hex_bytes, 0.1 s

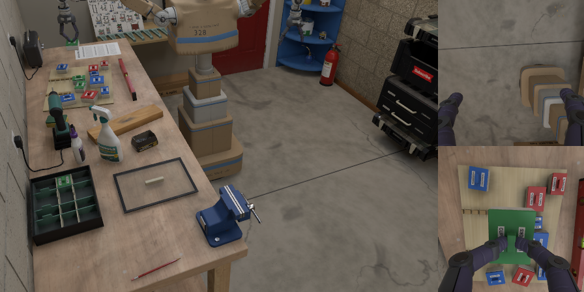R -814 835 1959, 0 100 1, 97 0 25, 5, tips 0 -11 145, 0 11 146. L 427 817 1955, 0 100 0, -92 0 -38, 126, tips 0 75 146, 0 -74 147. Base. Camera 1965, 1 63 78, 100 -2 0

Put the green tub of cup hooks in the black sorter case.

75E82A7418068007D3FFF800800800800800800800800800800800800000800800800800800800800800800
